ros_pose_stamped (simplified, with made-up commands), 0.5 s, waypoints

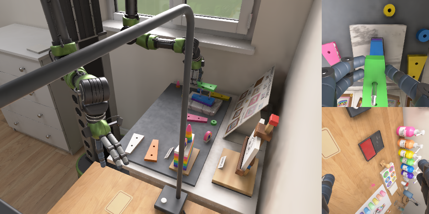R 565 -386 256, 62 -19 -76, 77 -1 64, 126, tips 0 -75 146, 12 74 147, -12 74 147. L 398 363 156, 12 -3 -99, -8 100 -4, 27, tips 0 22 144, 12 -22 146, -12 -23 146. Base. Camera 1005 -658 835, -53 61 -59, 76 65 0
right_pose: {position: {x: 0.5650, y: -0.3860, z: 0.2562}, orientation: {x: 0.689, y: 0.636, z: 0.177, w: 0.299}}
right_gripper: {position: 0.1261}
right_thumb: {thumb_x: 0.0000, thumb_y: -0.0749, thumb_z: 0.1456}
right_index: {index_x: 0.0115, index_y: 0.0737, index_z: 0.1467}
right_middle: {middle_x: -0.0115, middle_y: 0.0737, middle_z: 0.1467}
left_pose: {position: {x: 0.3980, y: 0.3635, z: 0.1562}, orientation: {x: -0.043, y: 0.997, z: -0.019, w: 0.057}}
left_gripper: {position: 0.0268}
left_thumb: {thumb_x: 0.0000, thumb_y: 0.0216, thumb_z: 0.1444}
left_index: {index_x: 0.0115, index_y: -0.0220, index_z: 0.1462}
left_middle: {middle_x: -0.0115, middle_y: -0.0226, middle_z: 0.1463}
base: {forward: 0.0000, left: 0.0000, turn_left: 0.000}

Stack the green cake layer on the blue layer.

right_pose: {position: {x: 0.5649, y: -0.3861, z: 0.2562}, orientation: {x: 0.689, y: 0.636, z: 0.177, w: 0.299}}
right_index: {index_x: 0.0115, index_y: 0.0736, index_z: 0.1468}
right_middle: {middle_x: -0.0115, middle_y: 0.0736, middle_z: 0.1468}
left_pose: {position: {x: 0.3983, y: 0.3643, z: 0.0931}, orientation: {x: -0.043, y: 0.997, z: -0.019, w: 0.057}}
left_gripper: {position: 0.0116}
left_thumb: {thumb_x: 0.0000, thumb_y: 0.0043, thumb_z: 0.1382}
left_index: {index_x: 0.0115, index_y: -0.0070, index_z: 0.1411}
left_middle: {middle_x: -0.0115, middle_y: -0.0056, middle_z: 0.1403}
base: {forward: 0.0001, left: 0.0000, turn_left: 0.000}
